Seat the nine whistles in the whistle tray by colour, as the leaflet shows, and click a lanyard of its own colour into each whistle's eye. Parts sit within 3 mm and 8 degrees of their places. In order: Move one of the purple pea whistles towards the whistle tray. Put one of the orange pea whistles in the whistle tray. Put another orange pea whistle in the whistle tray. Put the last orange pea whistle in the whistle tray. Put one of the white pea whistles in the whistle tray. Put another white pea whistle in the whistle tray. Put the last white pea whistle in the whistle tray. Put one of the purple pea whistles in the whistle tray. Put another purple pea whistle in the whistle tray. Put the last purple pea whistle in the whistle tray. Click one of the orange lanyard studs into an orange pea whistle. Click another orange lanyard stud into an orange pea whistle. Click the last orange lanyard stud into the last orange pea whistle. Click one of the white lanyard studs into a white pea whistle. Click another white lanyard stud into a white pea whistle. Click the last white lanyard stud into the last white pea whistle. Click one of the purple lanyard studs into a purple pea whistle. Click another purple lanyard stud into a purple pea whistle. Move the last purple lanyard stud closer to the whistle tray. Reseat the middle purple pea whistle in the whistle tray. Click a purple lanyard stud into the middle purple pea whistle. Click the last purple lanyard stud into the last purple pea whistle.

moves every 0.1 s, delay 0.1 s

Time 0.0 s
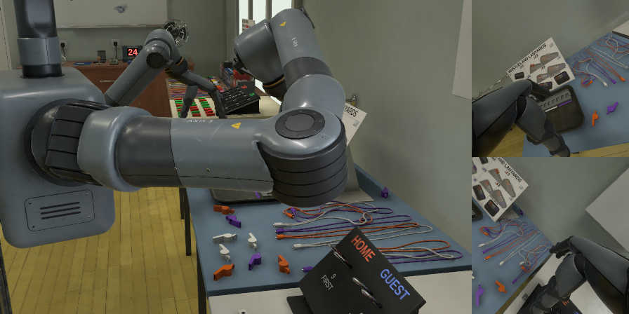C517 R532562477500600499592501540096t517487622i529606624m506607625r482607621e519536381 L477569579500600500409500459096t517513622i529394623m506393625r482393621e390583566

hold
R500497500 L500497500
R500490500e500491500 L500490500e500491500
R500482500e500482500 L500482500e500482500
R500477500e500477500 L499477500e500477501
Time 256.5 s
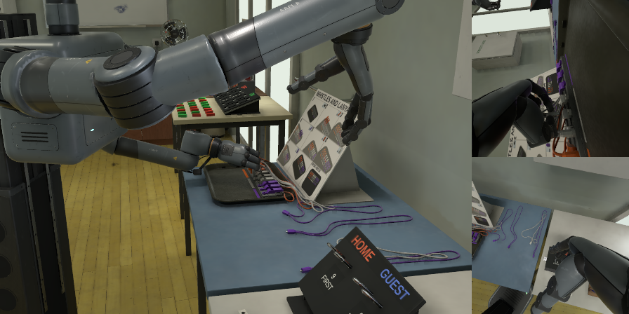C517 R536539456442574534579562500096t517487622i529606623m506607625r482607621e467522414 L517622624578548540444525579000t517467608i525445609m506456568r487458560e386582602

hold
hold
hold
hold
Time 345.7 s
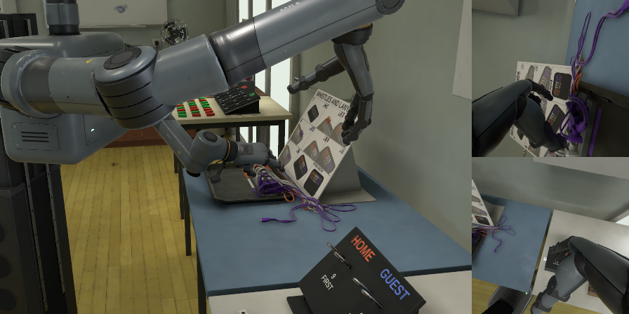C517 R537539456442574534579562500096t517487622i529606623m506607625r482607621e467522414 L523615599544561566411536527051t517500623i528408625m506456575r487460567e422560635

L499501500502501498500
hold
L500500500500500500500
hold
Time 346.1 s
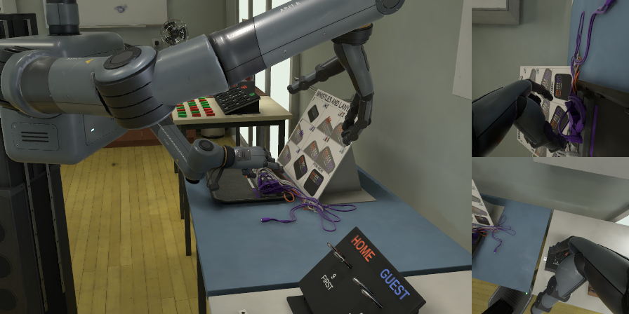C517 R536539456442574534579562500096t517487622i529606623m506607625r482607621e467522414 L523615599548555569413538531051t517500623i528408625m506456575r487460567e422562634

hold
L500502499
L500505499
L501509499
L501512499
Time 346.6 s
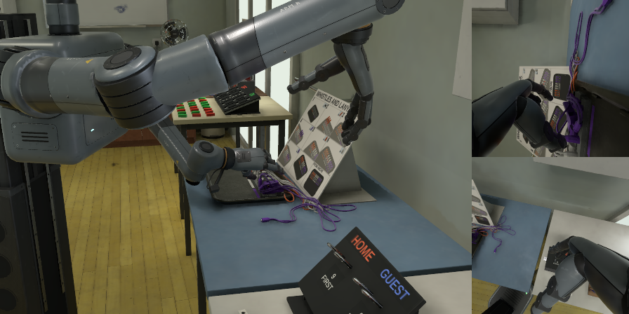C517 R536539456442574534579562500096t517487622i529606623m506607625r482607621e467522414 L523617599548555569413538531051t517500623i528408625m506456575r487460567e422562634

L500514500500499500500e503507496
L500515500
L500512500
L499508500
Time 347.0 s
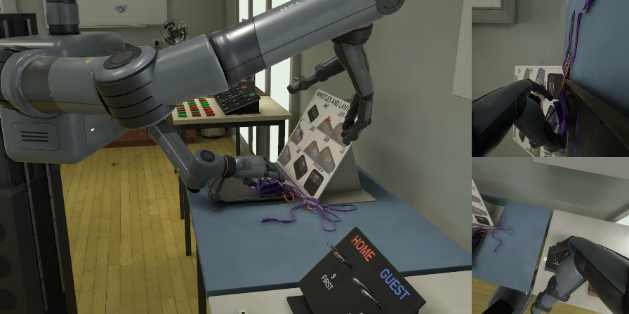C517 R537539456442574534579562500096t517487622i529606623m506607625r482607621e467522414 L523623599547555569412538530051t517500623i528408625m506456575r487460567e423566632

L500504500
L500501500
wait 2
Lt500497499i500503499
Lt500493494i499509491
Li499510488
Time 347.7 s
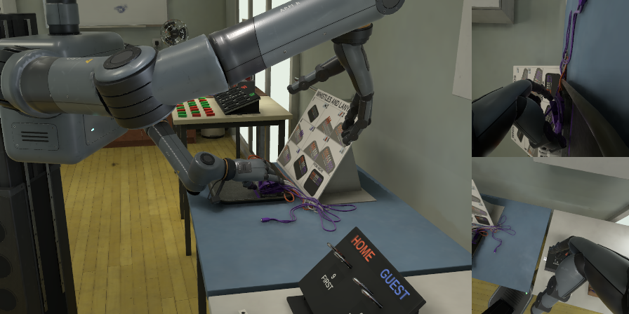C517 R536539456442574534579562500096t517487622i529606623m506607625r482607621e467522414 L523625599547555569412538530048t517498623i527410624m506456575r487460567e423567631

Lt500495493i500504493
Lt500496493i500502494
Lt500495493i500499500
Lt500498501i500503499m500500499
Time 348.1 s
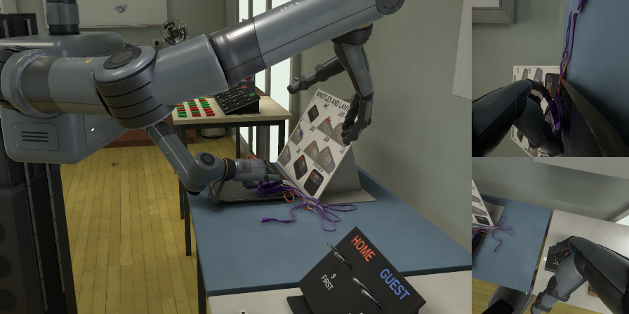C517 R537539456442574534579562500096t517487622i529606623m506607625r482607621e467522414 L523625599547555569412538530037t517491614i527418614m506456575r487460567e423567631

Li500503500m500500497r500499498
Lt500498502i499505497r500500497
Lm500500497
Lt501497498i500503498m500500497r500500497
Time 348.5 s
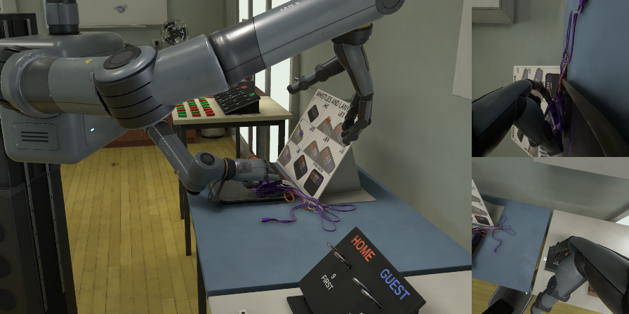C517 R536539456442574534579562500096t517487622i529606623m506607625r482607621e467522414 L523624599547555569412538530035t516489615i527420613m506456572r487460564e423567631

Lm500500497
Lr500499498
Lt501499500
Lt500499500i500501500m500500501r500500501
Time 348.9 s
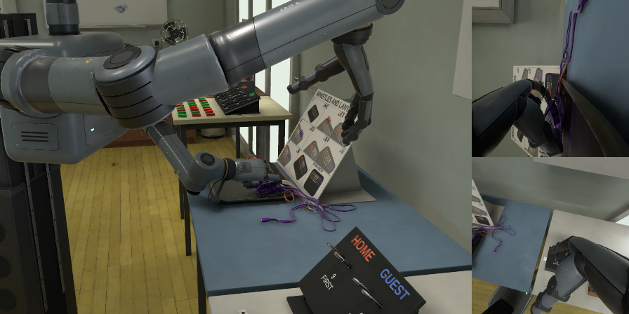C517 R536539456442574534579562500096t517487622i529606623m506607625r482607621e467522414 L523625599547555569412538530034t517489614i527421612m506456569r487459562e423567631

Lt500500501i500500501
Lt500501502i500498502
Lt500502504i500498504
Lt500503505i500497504
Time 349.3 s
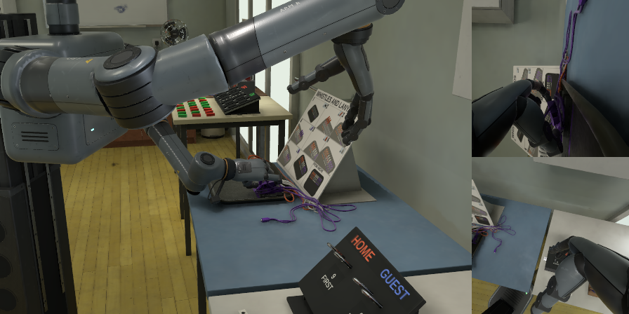C517 R536539456442574534579562500096t517487622i529606623m506607625r482607621e467522414 L523625599547555569412538530035t516489614i527420613m506456570r487459563e423567631

Lt500505507i500494508m500500501
Lt501510507i501492510m500500503r500500502
L500499500t501507504m500500503r500500503
L500496500t501503501i500496503m500500503
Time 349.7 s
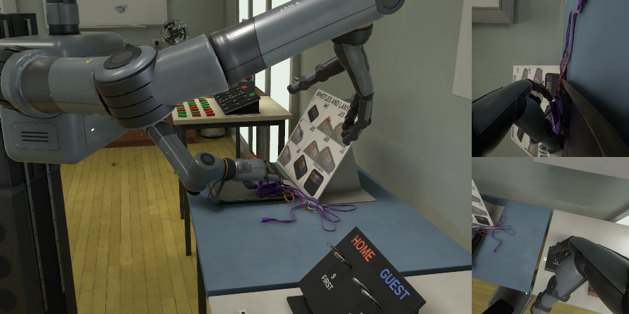C517 R537539456442574534579562500096t517487622i529606623m506607625r482607621e467522414 L523625599547555569412538530045t516496622i527412622m506456571r487459563e423567631

L500492500r500500502
L500488500
L500484500m500500501
L500483500
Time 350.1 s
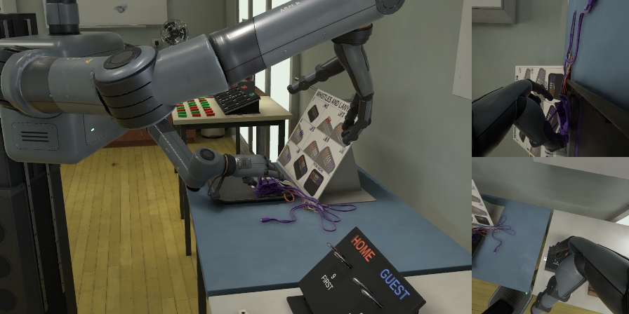C517 R537539456442574534579562500096t517487622i529606623m506607625r482607621e467522414 L523621599547555569412538530050t517498623i528408625m506456574r487460566e423565632

L500486499
L499491500
L500495501
L500498500
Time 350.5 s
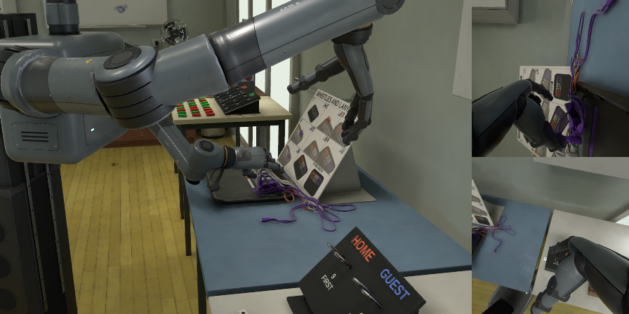C517 R536539456442574534579562500096t517487622i529606623m506607625r482607621e467522414 L523616599547555569412538530050t517498623i528408625m506456575r487459566e422563633

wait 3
Lt500501500
Lt500504501i500496501
Lt500509500i501491500
Lt500512499i501488499
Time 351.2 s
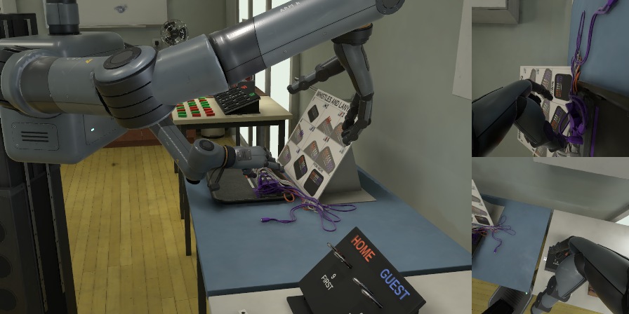C517 R536539456442574534579562500096t517487622i529606623m506607625r482607621e467522414 L523615599547555569412538530054t517501624i528406625m506456575r487459566e422562633

Lt500510498i501491498
hold
hold
Li500499500
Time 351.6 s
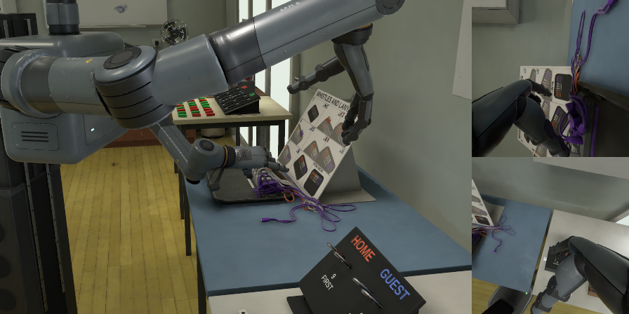C517 R536539456442574534579562500096t517487622i529606623m506607625r482607621e467522414 L523615599547555569412538530070t517512622i529395623m506456575r487459566e422562633

hold
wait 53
Lt500490502i499509502
hold
Lt500491501i499508501
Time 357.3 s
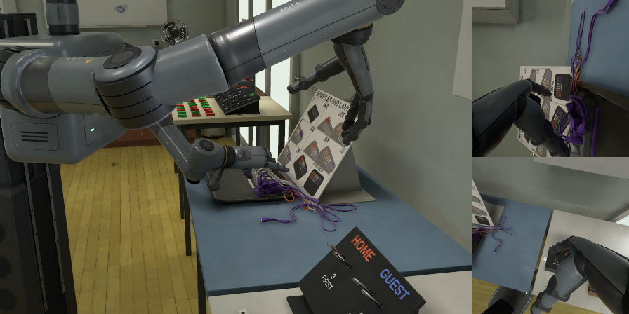C517 R536539456442574534579562500096t517487622i529606623m506607625r482607621e467522414 L523615599547555569412538530069t517511622i529396624m506456575r487459566e422562633

Lt500495500i500504500
L500503500t500496500i500503500
L499505500i500503500
L498508499t500498500i500501500
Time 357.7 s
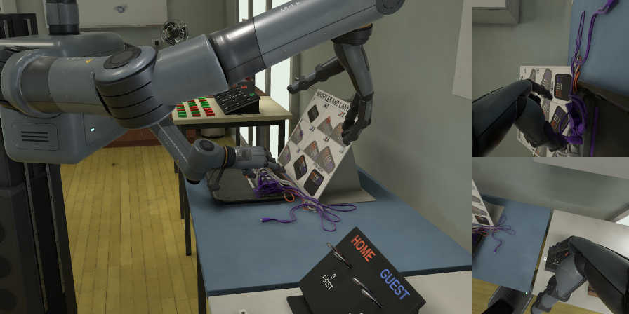C517 R536539456442574534579562500096t517487622i529606623m506607625r482607621e467522414 L523616599547555569412538530054t517501624i528405625m506456575r487459566e422563633

L498509499t500490501i499509501m500500498r500500499e502503499
L499510500t500499500i500502500m500500501r500500501
L499510500t500493500i499506500m500500499r500500499
L500510500500500499500t500505499i500496499m500500501r500500501
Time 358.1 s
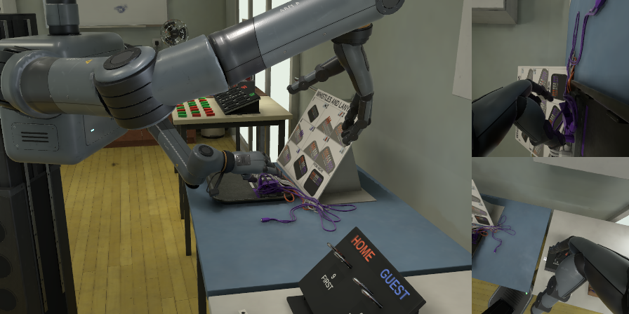C517 R536539456442574534579562500096t517487622i529606623m506607625r482607621e467522414 L523619598547555569412538530046t517496624i527410626m506456574r487459566e423564633

L500510500i500497499
L500509500
L500506500t500502500i500499500
L500503500
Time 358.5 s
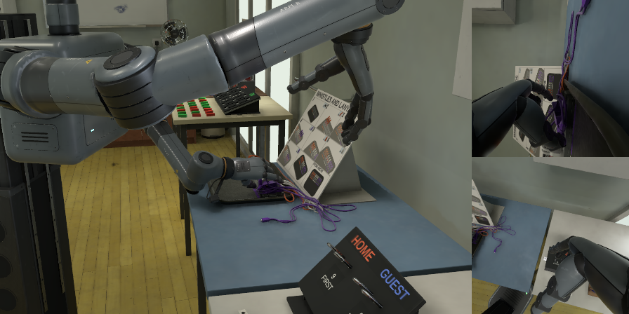C517 R536539456442574534579562500096t517487622i529606623m506607625r482607621e467522414 L523624598548554569413539530050t517498623i528409625m506456575r487460567e423567631

hold
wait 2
Lt500495500i500504500
Lt500490500i499510500
Lt500489500i499511500
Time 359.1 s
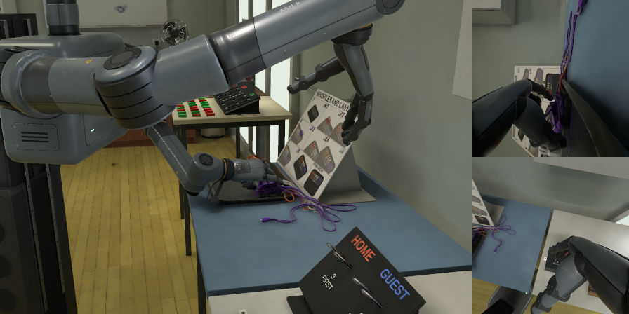C517 R536539456442574534579562500096t517487622i529606623m506607625r482607621e467522414 L523625598548554569413539530049t517498624i528409625m506456575r487459567e423567631

Lt500497500i500502500m500500499r500500499
Lt500497500i500502500m500500497r500500497
Lt501497500i500503500
Lm500500497r500500497
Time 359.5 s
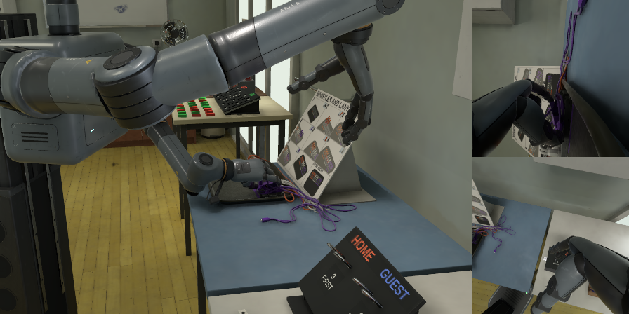C517 R536539456442574534579562500096t517487622i529606623m506607625r482607621e467522414 L523625598548554569413539530039t517491624i527416625m506456574r487459567e423567631

Lt500497500m500500497r500500497
Lt500497500
Lm500500498
hold
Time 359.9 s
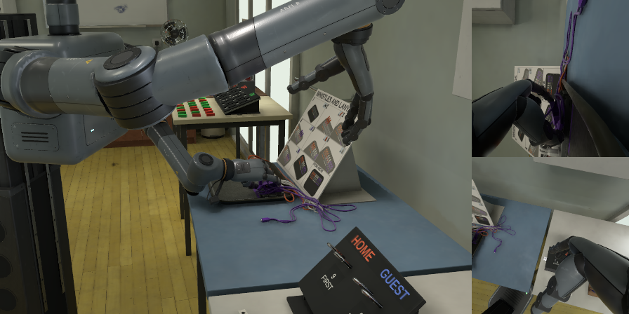C517 R536539456442574534579562500096t517487622i529606623m506607625r482607621e467522414 L523625598548554569413539530038t517490624i527416625m506456570r487459563e423567631

L500499500
L500497500
L500494501499500501500
L500491501496500503500
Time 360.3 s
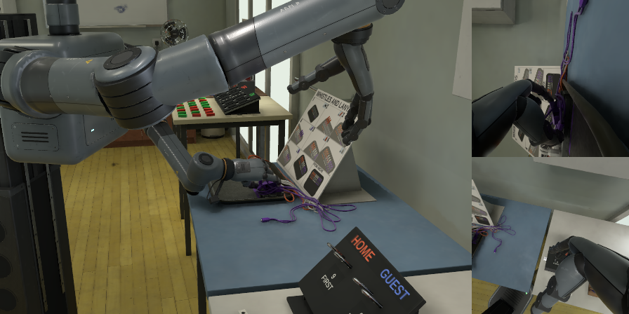C517 R537539456442574534579562500096t517487622i529606623m506607625r482607621e467522414 L523624598548555569413539530038t516490624i527416625m506456569r487459562e423567631

L501490501492499506500
L502492503487498509500
L502495504483498511500e500479510
L502497504481497511500e501478510
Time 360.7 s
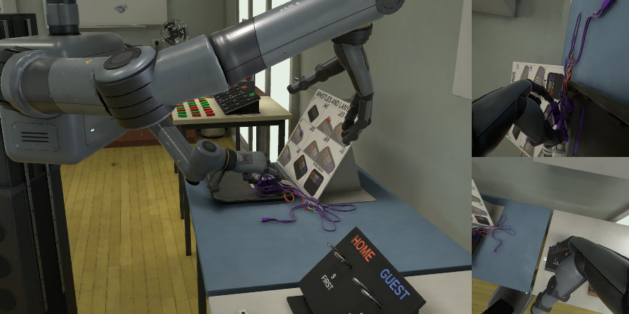C517 R536539456442574534579562500096t517487622i529606623m506607625r482607621e467522414 L523621599542566562409534524038t516490624i527416625m506456569r487459562e422562634

L502498504481497510500
L502498504481496509500
L503498504481495508500
L503499504480495508500
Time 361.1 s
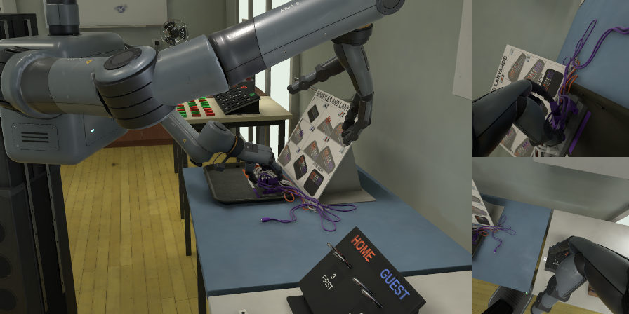C517 R537539456442574534579562500096t517487622i529606623m506607625r482607621e467522414 L523621601527587541404525511038t516490624i527417625m506456569r487459562e422553638

L502500505480495507500e498482505
L502500505480495506500
L502500505480494506500
L502501506480493505500t500496500i500503500r500499499
